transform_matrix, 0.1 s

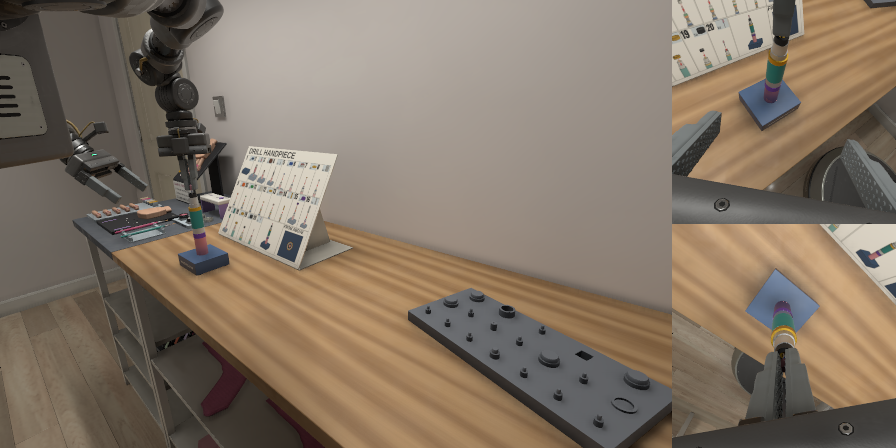R 592 -6 213, -7 -3 -100, 30 -95 1, 5. L 542 130 210, 13 -72 -68, -98 -18 0, 110. Camera -221 -543 390, 93 21 -31, 20 -98 -5
right matrix: 0.952 0.300 -0.066 0.592 0.299 -0.954 -0.028 -0.006 -0.072 0.007 -0.997 0.213; gripper: 0.005
left matrix: 0.120 -0.984 0.134 0.542 -0.665 -0.180 -0.724 0.130 0.737 -0.002 -0.676 0.210; gripper: 0.110

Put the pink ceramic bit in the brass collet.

right matrix: 0.951 0.301 -0.066 0.592 0.300 -0.954 -0.027 -0.006 -0.071 0.006 -0.997 0.213; gripper: 0.020
left matrix: 0.119 -0.984 0.134 0.542 -0.666 -0.180 -0.724 0.130 0.737 -0.003 -0.676 0.210
